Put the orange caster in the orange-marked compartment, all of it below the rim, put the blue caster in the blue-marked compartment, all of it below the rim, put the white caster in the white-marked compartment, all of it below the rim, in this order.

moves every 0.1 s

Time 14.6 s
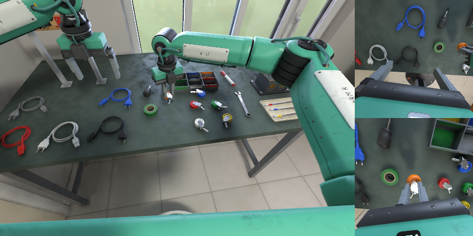C549 R494606376500600500592500540020e580549338 L438574357500600500600500505110e368537299

R523483521500528500500
R527492526500529500500
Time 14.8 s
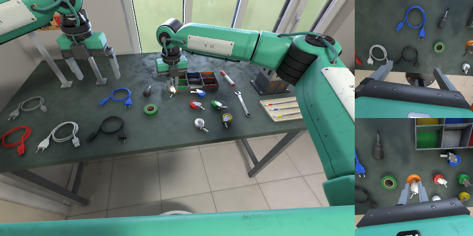C549 R499602381500600500598500519020e582547338 L438574357500600500600500505110e368537299

R528499527500528500500
R528500528500528500500
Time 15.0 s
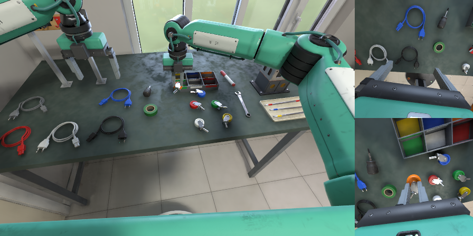C549 R505602387500600500600500498020e584547337 L438574357500600500600500505110e368537299

R528500527500528500500
R528500527501528500500
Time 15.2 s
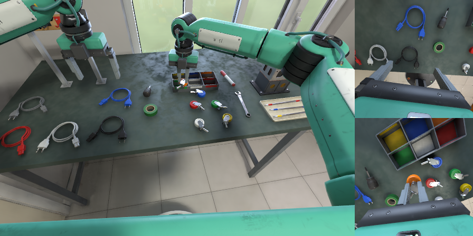C549 R510602393500600499597500477020e585548337 L438574357500600500600500505110e368537299

R529500527501528500500
R529500527501528500500
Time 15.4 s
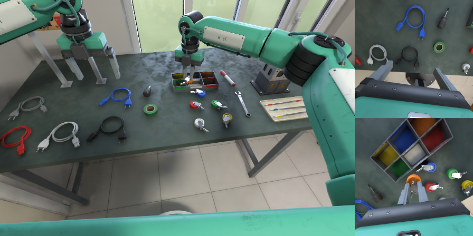C549 R516602399500600500590500457020e586548337 L438574357500600500600500505110e368537299

R528500527500528500500
R527500527500528500500
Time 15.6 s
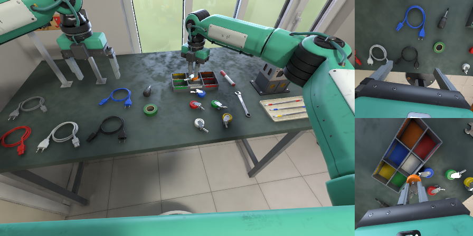C549 R522603405500600499579500439020e586548337 L438574357500600500600500505110e368537299

R527500527501528500500
R528499528501529499500
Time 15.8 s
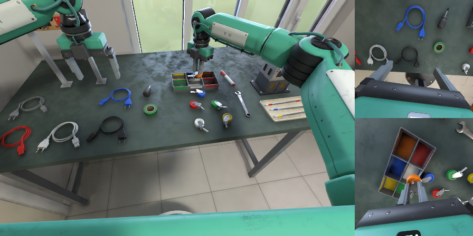C549 R528603411500600499564500424020e585549337 L438574357500600500600500505110e368537299

R528499527501528500500
R527500526501527500500
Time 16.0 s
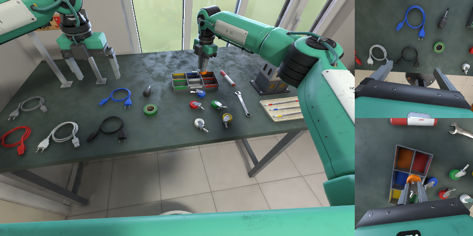C549 R534603417500600499547500412020e583549337 L438574357500600500600500505110e368537299

R528502527501528500500
R526506525501527499500
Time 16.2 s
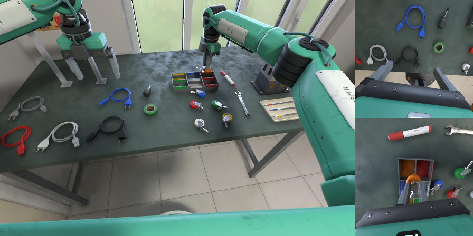C549 R540604423499600499528500404020e578550338 L438574357500600500600500505110e368537299

R519512518501522499500
R511515510501516500500
